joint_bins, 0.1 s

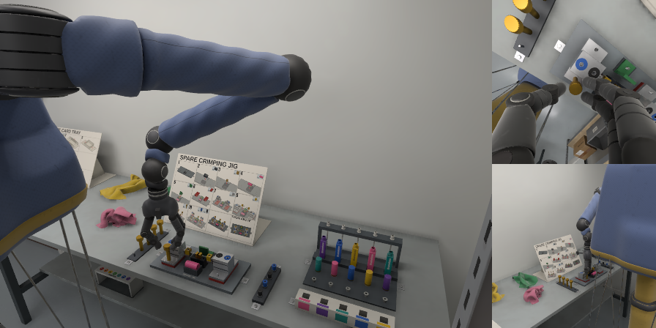R joints 82 33 -126 133 -63 -32 -116, 407 -152 901, 0 0 -100, 51 -86 0, 28, tips 0 -26 176, 15 24 178, -15 24 178. Torso joints 916. Base. Camera -276 -783 1543, 83 40 -38, 42 -91 -3

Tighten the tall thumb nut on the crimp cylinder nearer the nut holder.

130 127 126 128 131 130 92 46 128 128 128 128 128 128 128 128 128 127 128 128 128
